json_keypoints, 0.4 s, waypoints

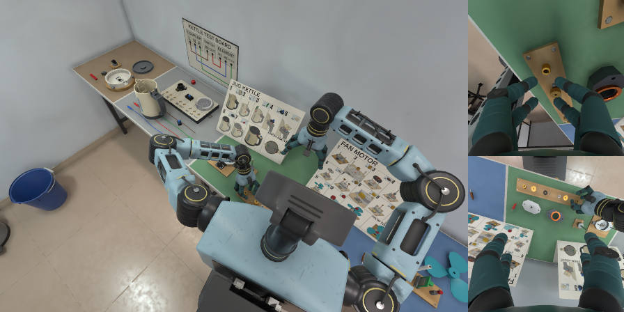R 412 9 371, 0 0 -100, 0 100 0, 112, tips 19 -66 131, 19 66 131, -19 66 131, -19 -66 131. L 336 162 59, -21 -29 -93, 82 -57 0, 24, tips 19 20 131, 19 -20 131, -19 -20 131, -19 20 131. Base. Camera -98 46 1020, 51 23 -83, 44 -90 2
{"right": {"points": [412.2, 9.3, 491.5, 412.0, -56.7, 371.6, 412.1, 75.0, 371.4], "thumb": [18.6, -65.8, 131.2], "index": [18.6, 65.7, 131.2], "middle": [-18.6, 65.7, 131.2], "ring": [-18.6, -65.7, 131.2]}, "left": {"points": [360.8, 197.6, 171.4, 354.4, 149.6, 59.4, 317.9, 174.9, 59.4], "thumb": [18.6, 20.4, 131.0], "index": [18.6, -20.2, 130.6], "middle": [-18.6, -20.2, 130.6], "ring": [-18.6, 20.3, 130.6]}, "base": [0.0, 0.0, 0.000]}

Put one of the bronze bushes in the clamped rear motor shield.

{"right": {"points": [412.1, 9.3, 491.5, 412.0, -56.6, 371.5, 412.2, 75.1, 371.5]}, "left": {"points": [360.4, 197.8, 145.3, 354.0, 149.6, 33.4, 317.3, 175.0, 33.4], "thumb": [18.6, 20.6, 131.1], "index": [18.6, -20.5, 130.7], "middle": [-18.6, -20.5, 130.7], "ring": [-18.6, 20.5, 130.6]}}
